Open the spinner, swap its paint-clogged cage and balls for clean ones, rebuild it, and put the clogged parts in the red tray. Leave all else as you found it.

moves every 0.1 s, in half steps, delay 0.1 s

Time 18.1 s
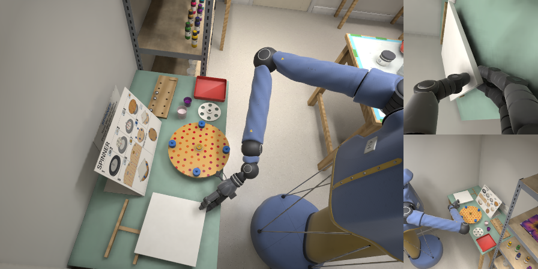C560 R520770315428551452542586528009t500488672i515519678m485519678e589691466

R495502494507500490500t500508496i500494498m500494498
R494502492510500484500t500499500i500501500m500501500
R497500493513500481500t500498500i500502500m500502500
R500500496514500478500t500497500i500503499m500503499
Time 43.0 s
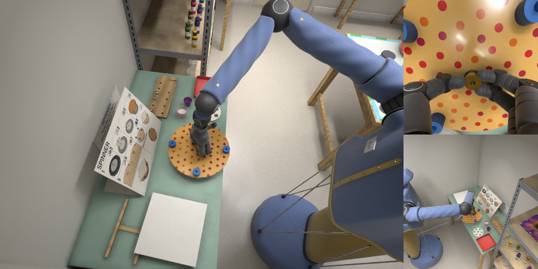C560 R513764387500600500556500417017t500480658i515521660m485518659e580630458

R503498501501394502500e495468478
R503498501501394502500
R503496501500396500500
R503496501500396500500e495466474
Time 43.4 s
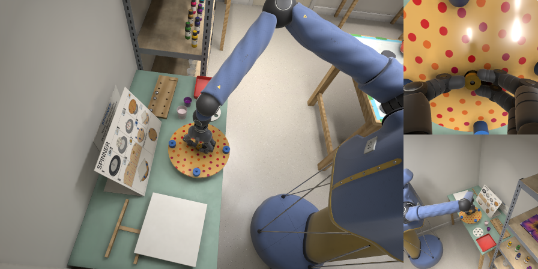C560 R513764386500600500598500480017t500480658i515520660m485518659e579622453

R503498501500394500500
R503498501501394502500
R502496504501396502500e497462469
R502496504500394500500
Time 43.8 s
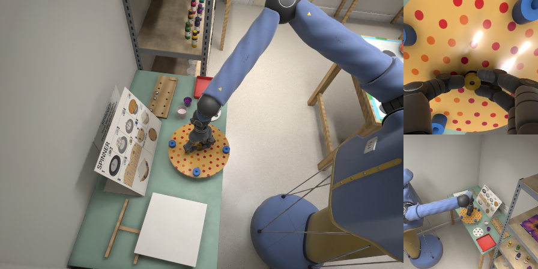C560 R513764386500600500585500553017t500479658i515519660m485517659e579614447

R501496502500394500500
R501498502500396500500e494466463
R499496503500394500500
R499496503500392500500
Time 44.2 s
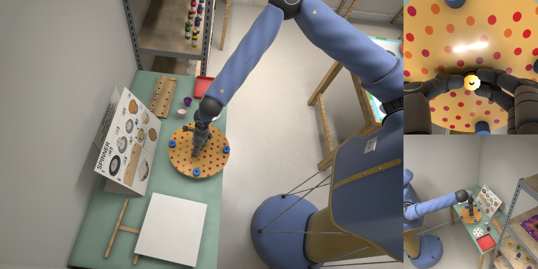C560 R514764386500600500524500597017t500479658i515519659m485517659e578605440

R499496503500390500500
R499496503500390500500e494466448
R499496503500410500500
R498496501501452502500
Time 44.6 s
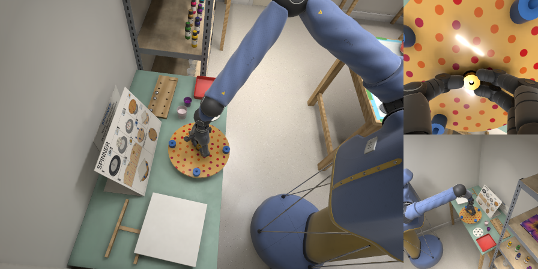C560 R514764386500600499448501585017t500478658i515519659m485516659e577597430

hold
Rt500508496i500496498m500498499
hold
Rt500504498i500498499m500499500
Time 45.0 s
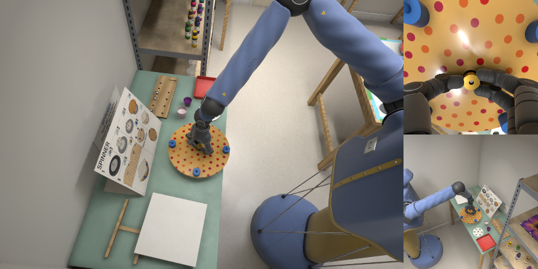C560 R514764386500600500431500572017t500478658i515519659m485516659e577595427

R498496501500504500500t500501500i500499500m500499500e498516514
R498496501500506500500t500498500i500501500m500501500e498524525
R498498501500506500500t500497500i500503500m500503500e499526527
R499498498500524500500t500500499i500501500m500501500e497530528
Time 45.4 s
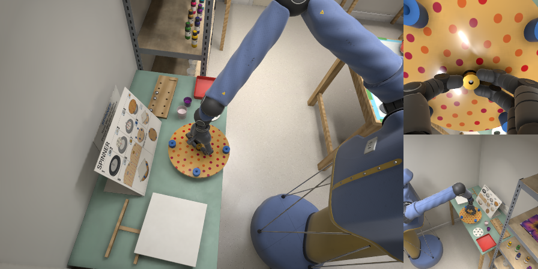C560 R514764386500600500432500573020t500476659i515519660m485517659e577596429

R500498496500562500500t500500499i500502500m500502500
R500500496500594500500t500494501i500507500m500509500e502566567
R499498498500604500500t500492501i500508500
R500500500500606500500t500493500m500508501
